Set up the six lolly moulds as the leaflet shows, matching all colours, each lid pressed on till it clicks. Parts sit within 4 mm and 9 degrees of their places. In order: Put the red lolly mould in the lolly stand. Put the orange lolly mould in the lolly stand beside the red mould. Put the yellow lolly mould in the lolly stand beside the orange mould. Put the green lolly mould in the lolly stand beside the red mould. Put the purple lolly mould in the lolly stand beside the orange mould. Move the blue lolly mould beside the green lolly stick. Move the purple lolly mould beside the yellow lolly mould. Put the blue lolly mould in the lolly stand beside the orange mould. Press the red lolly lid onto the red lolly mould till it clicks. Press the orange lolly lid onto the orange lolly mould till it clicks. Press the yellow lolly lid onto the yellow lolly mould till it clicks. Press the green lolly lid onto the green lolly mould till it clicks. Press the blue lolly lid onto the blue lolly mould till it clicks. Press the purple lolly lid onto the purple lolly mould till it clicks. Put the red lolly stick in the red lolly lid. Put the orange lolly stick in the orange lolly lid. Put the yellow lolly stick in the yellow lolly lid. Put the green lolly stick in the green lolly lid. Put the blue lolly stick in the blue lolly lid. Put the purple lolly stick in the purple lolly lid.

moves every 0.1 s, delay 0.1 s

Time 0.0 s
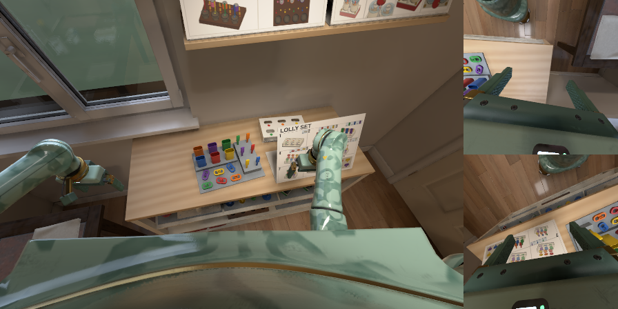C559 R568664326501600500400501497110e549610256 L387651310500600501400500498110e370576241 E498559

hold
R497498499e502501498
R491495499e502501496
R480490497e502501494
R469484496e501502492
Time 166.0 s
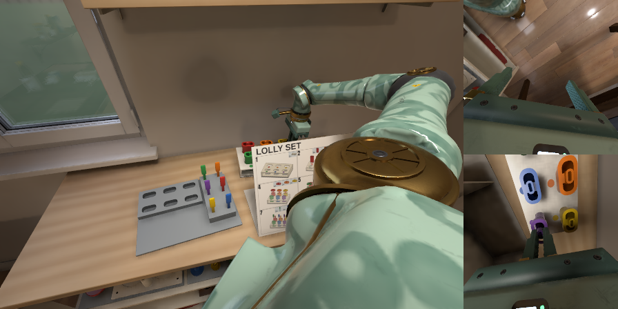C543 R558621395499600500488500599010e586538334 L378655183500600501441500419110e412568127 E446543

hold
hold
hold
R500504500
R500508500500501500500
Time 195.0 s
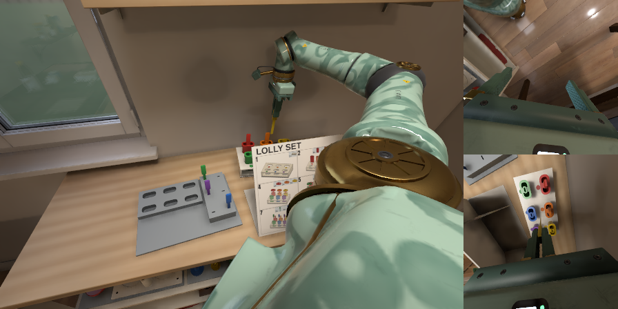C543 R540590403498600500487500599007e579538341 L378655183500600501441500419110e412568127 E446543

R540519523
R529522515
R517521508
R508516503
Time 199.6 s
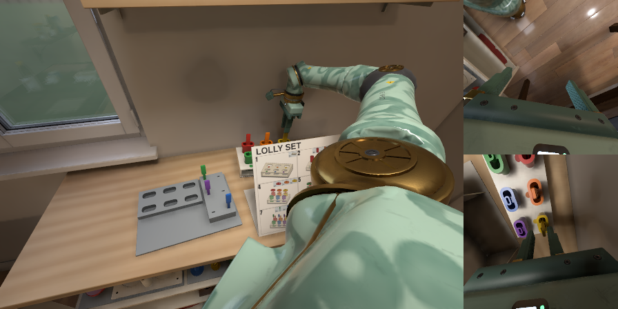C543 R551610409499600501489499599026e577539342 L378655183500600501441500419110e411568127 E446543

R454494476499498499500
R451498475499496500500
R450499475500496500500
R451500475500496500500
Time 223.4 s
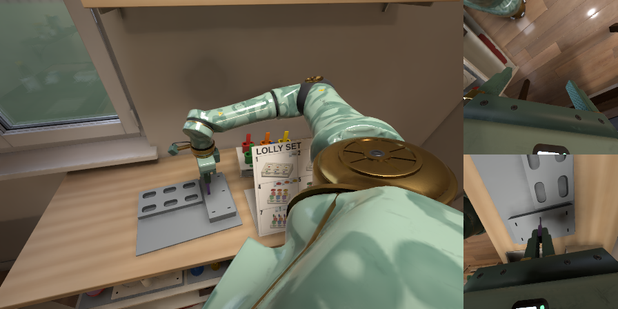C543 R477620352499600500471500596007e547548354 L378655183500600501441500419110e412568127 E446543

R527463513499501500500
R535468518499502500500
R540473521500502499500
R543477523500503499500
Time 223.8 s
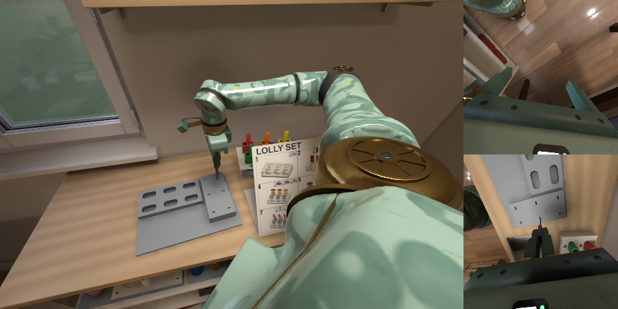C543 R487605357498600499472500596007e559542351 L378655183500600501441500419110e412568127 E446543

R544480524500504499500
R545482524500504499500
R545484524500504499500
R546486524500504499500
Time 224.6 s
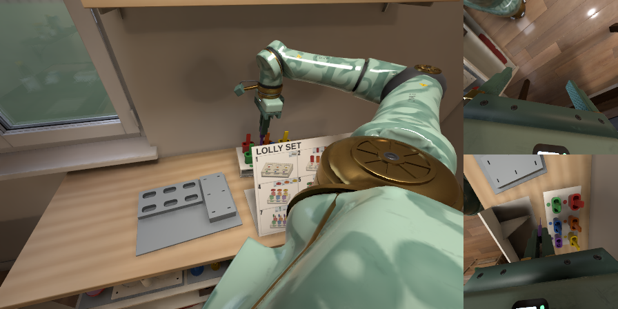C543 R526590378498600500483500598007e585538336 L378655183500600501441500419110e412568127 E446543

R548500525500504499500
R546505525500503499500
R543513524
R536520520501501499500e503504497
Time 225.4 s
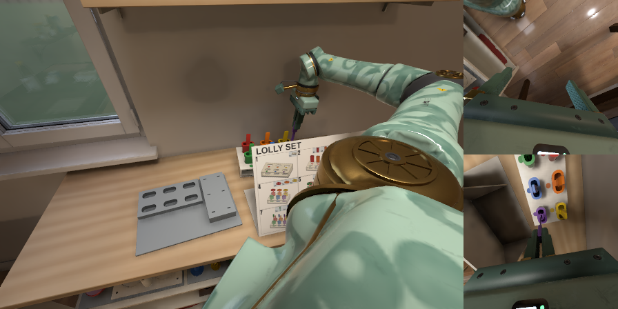C543 R558599394500600500489500599007e591539330 L378655183500600501441500419110e412568127 E446543

R500505500500500500500
hold
hold
hold
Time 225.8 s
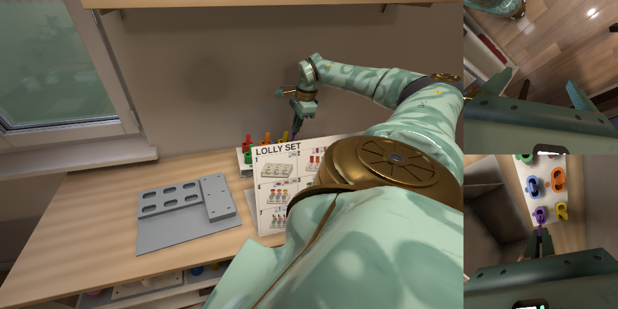C543 R558602395500600500489500599007e590539330 L378656183500600501441500419110e412568127 E446543

hold
R500502499
R499505499
R499508500
R500508500
R501507500
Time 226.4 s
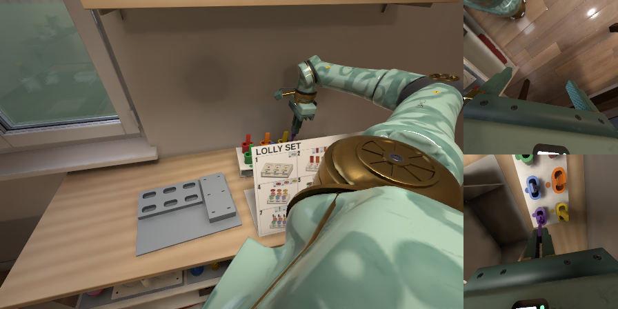C543 R558604395500600500489500599007e590540331 L378656183500600501441500419110e412568127 E446543

R500505500
R500503500
hold
hold
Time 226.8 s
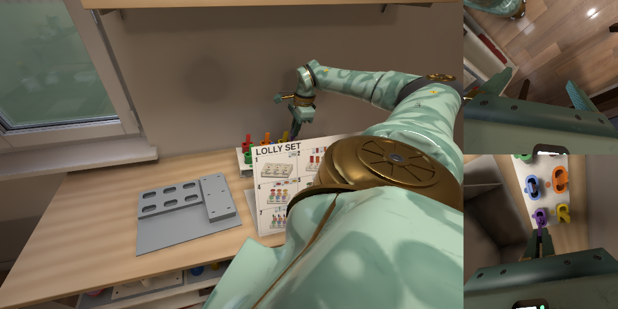C543 R558606395500600500489500599007e590540331 L378656183500600501441500419110e412568127 E446543

hold
R500505499
R500511499
R500519500
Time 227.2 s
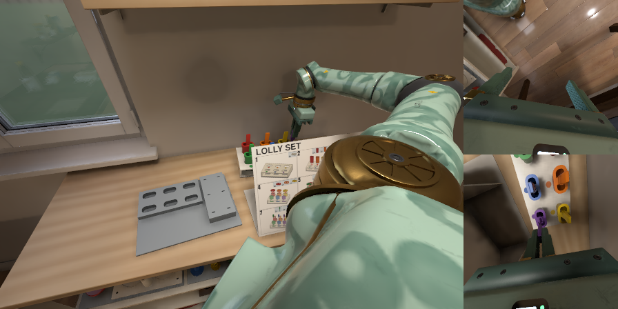C543 R558608394500600500489500599007e590540331 L378656183500600501441500419110e412568127 E446543

R500525500
R500525501
R500520500
R500512500
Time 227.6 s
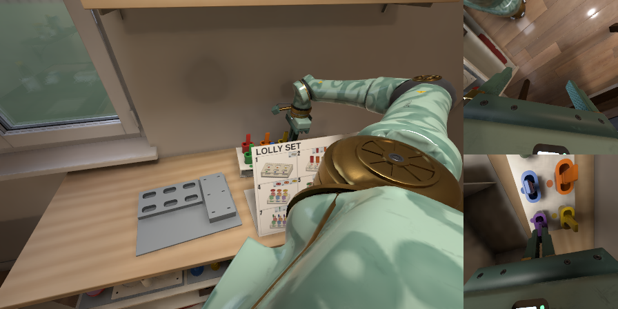C543 R558618395500600500489500599007e588541333 L378656183500600501441500419110e412568127 E446543

R500507500
hold
hold
hold
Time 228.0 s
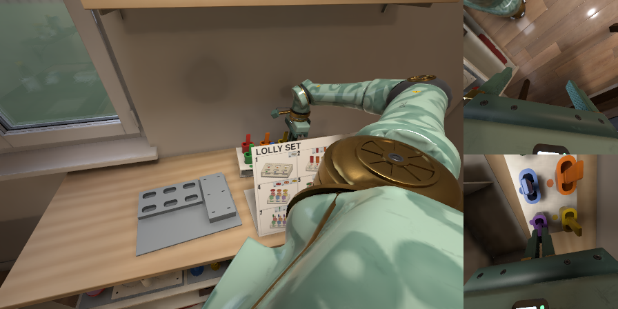C543 R558621395500600500489500599007e587541334 L378656183500600501441500419110e412568127 E446543

R500500499500500500519
hold
hold
R500500500
hold
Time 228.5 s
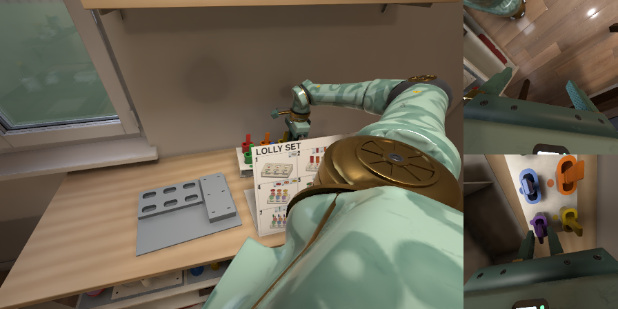C543 R558621395500600500489500599026e587541333 L378656183500600501441500419110e412568127 E446543

R500495500e502503498
R500489500
R500481500
R499473500
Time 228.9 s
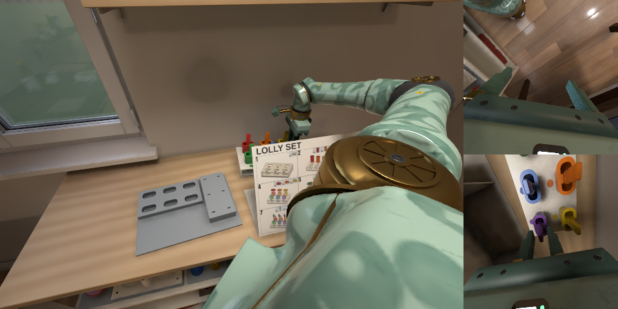C543 R558618394500600500489500599026e588541333 L378655183500600501441500419110e412568126 E446543

R490467497
R478464494500500500540
R466468491500500500540
R459475489500500500540
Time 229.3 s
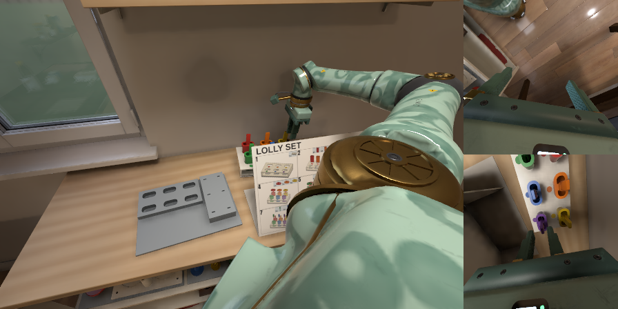C543 R553605393500600501489499599035e589539331 L378655183500600501441500419110e411568127 E446543

R457482489500500500540
R461486490499500500535
R469490492
R478493494
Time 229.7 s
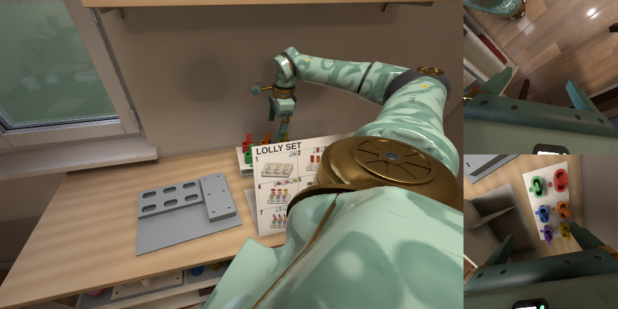C543 R536596389500600501489499599110e585538336 L378655183500600501441500419110e412568127 E446543

R486496496
R492498497
hold
hold
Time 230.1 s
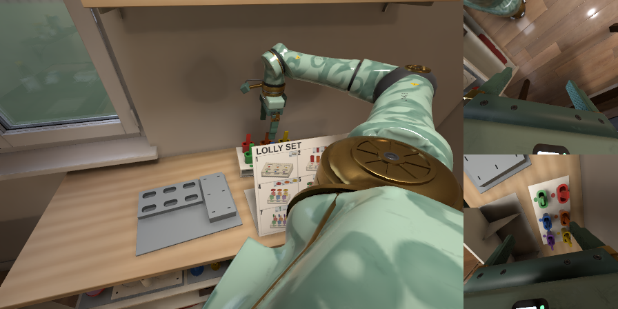C543 R529594387500600500489500599110e582538338 L378655183500600501441500419110e412568127 E446543

R500499500
hold
hold
hold
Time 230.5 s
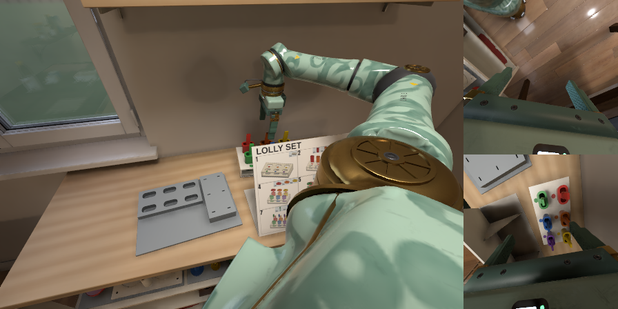C543 R528594387500600500489500599110e582538339 L378655183500600501441500419110e412568127 E446543

hold
hold
hold
hold
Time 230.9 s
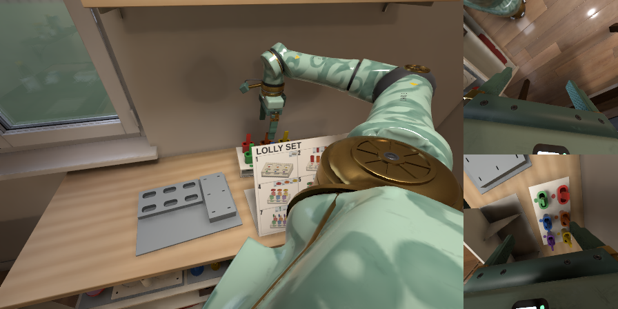C543 R528594387499600500489500599110e582538339 L378655183500600501441500419110e412568127 E446543

done
